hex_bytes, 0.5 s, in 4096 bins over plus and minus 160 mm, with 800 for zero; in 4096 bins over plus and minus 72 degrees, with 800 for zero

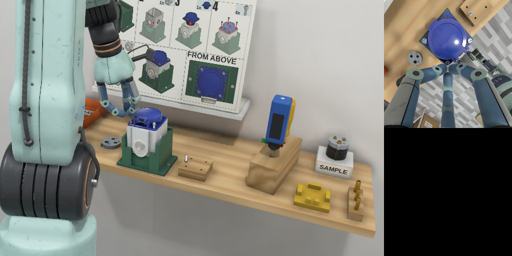R -131 432 916, 22 97 10, -5 11 -99, 5, tips 0 -11 146, 8 5 145, -9 5 146. Base. Camera 591, 3 46 89, 100 -6 0

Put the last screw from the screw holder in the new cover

ADB80D7C4788805B71E348007C380B8358228147CD81C813800800800
